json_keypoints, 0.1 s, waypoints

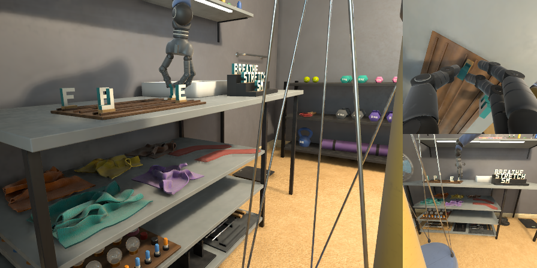R 689 -131 880, 17 1 -99, -86 -48 -15, 23, tips 0 -33 177, 15 26 178, -15 -1 172. Base. Camera -118 645 906, 64 -74 -21, -76 -65 -2
{"arm": {"points": [668.9, -131.9, 998.0, 707.7, -120.9, 883.0, 670.5, -141.6, 876.5], "thumb": [0.0, -32.9, 176.9], "index": [15.2, 26.2, 178.1], "middle": [-15.2, -0.7, 171.6]}, "base": [0.0, 0.0, 0.000]}

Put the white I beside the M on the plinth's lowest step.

{"arm": {"points": [669.0, -131.9, 998.4, 706.3, -121.8, 883.1, 672.1, -140.8, 877.2], "thumb": [0.0, -30.7, 175.8], "index": [15.2, 26.8, 178.2], "middle": [-15.2, -4.3, 169.8]}}
